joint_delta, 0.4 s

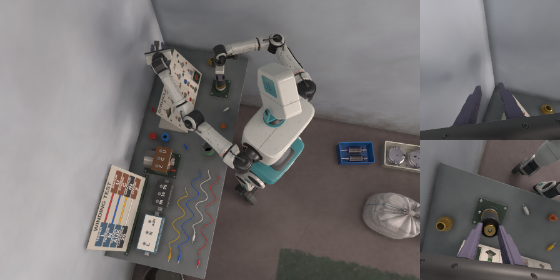R joints 86 28 -82 85 -94 95 -162, 513 -128 172, 0 0 -100, -62 78 1, 37. L joints 91 1 -32 32 -128 66 -18, 795 49 416, 66 -47 -59, -58 -82 0, 41. Torso joints 398. Base. Camera -99 541 1912, 22 -18 -96, -75 -66 -4

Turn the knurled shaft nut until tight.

R500499499498500500470463 B500500500
